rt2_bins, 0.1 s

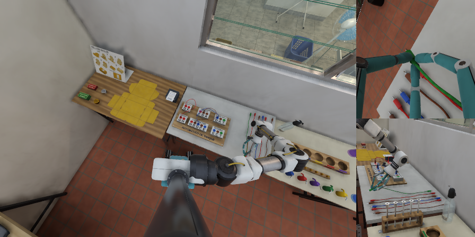R 180 -587 80, -64 22 -73, 69 -24 -68, 6, tips 0 -13 201, 6 2 201, -8 4 202. Base. Camera 30 -9 1209, 36 3 -93, 8 -100 -1

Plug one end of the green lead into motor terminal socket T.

0 131 127 139 126 121 140 255 128 128 128 128 128 128 128 128 128 128 128 128
